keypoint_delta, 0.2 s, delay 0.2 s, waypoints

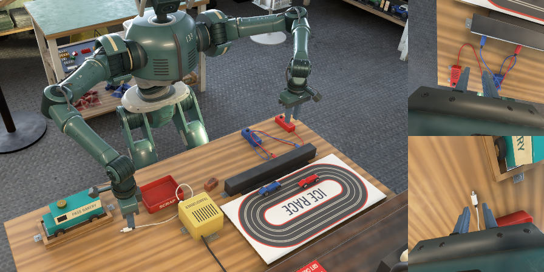R -223 972 798, 0 100 1, -39 -1 92, 28. L 325 897 1211, 0 100 1, -86 1 -52, 28. Base. Camera 1842, 0 63 78, 100 0 0

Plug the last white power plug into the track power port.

R495507498498500499501500500 L499500501502500498502500499 B500500500
